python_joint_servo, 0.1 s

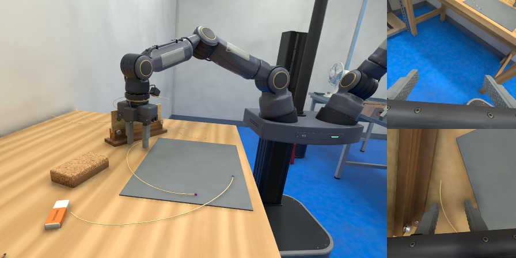R joints 80 50 45 52 -48 74 -16, 322 -722 818, -2 0 -100, 45 89 0, 44. L joints -1 17 -5 128 66 35 57, 408 76 937, 32 -73 -60, -88 -46 10, 110. Torso joints 463. Camera 963 -636 1077, -94 12 -31, 11 99 7
right.servo_j([1.392, 0.874, 0.785, 0.913, -0.834, 1.299, -0.283])
right.gripper.move(0.044)
left.servo_j([-0.015, 0.292, -0.085, 2.237, 1.154, 0.607, 0.992])
left.gripper.move(0.110)
torso.move(0.463)

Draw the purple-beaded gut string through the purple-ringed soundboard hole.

right.servo_j([1.398, 0.880, 0.784, 0.922, -0.834, 1.280, -0.287])
